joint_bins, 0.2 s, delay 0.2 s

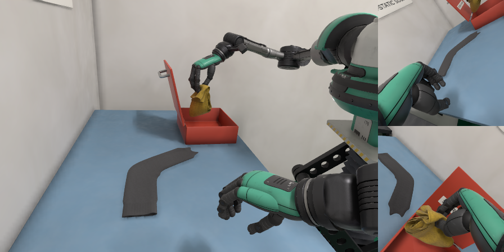R joints 52 67 -43 116 71 -57 13, 510 -207 210, 11 10 -99, 85 50 15, 4, tips 12 37 124, 21 55 126, 5 57 125, -13 50 123, -28 49 109. L joints -49 52 43 125 103 -44 -51, 363 340 116, 27 -21 -94, -73 59 -34, 26, tips 15 -26 125, 21 -67 125, 4 -67 125, -13 -67 122, -28 -69 109. Torso joints 279. Base. Camera 428 693 418, 12 -92 -37, -99 -15 6

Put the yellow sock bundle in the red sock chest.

120 125 123 119 115 137 133 0 128 128 128 128 128 128 128 128 128 128 128 128 128 128 128 128 128 128 128 128 128 128 68 128 128 128 128 128 128 128 128 128 128 128 128 128 128 128 128 128 128 128
